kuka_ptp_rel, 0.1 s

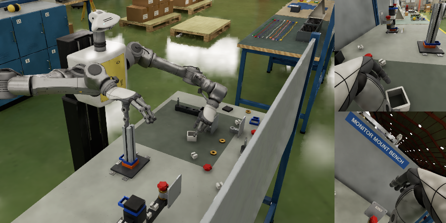R joints 73 109 -63 135 50 -49 70, 586 -409 345, 45 -6 -89, 89 1 45, 104, tips 9 -10 133, 25 112 135, 6 113 135, -11 113 131. L joints 54 41 -42 98 97 -71 4, 601 49 55, -45 -23 -86, -48 88 1, 40, tips 12 -12 134, 16 -89 135, 7 -47 80, -11 -43 71. Torso joints 621. Base. Camera 1162 -1197 940, -44 75 -50, 86 51 1

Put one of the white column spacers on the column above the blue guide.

R: PTP_REL {A1 0.02, A2 -0.02, A3 0.02, A4 0.01, A5 0.03, A6 -0.05, A7 -0.01}
L: PTP_REL {A1 -0.44, A2 0.00, A3 -0.03, A4 0.14, A5 -0.36, A6 0.43, A7 -0.08}
